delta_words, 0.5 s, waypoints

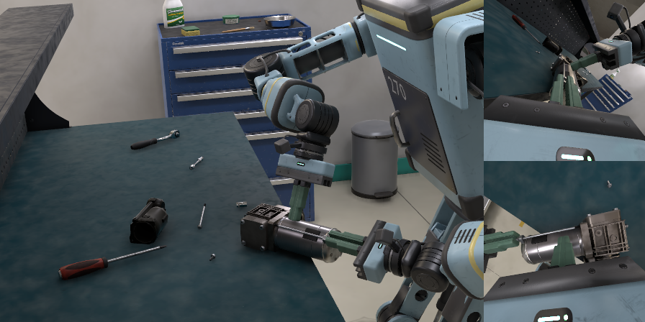R 79 612 1330, -27 90 -34, -81 -2 58, 0. L 149 628 1243, -81 -1 59, 53 -45 72, 7. Base. Camera 697, -2 34 94, 100 5 0

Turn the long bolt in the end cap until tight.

R left 1 down 11 away 1 tipaway 0 L left 2 down 3 near 2 tipaway 24 cw 1 tipright 17 open 15 B500500500
